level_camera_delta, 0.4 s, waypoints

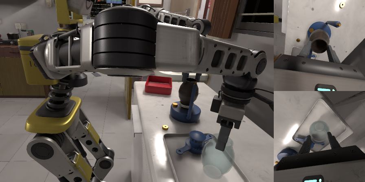R 243 288 367, 0 100 0, -52 0 -85, 53. L 243 231 689, 0 100 0, 97 0 25, 53. Base. Camera 412, 2 40 92, 100 -5 0

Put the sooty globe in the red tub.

R500486500500500500495 L500487500500500500495 B500500500
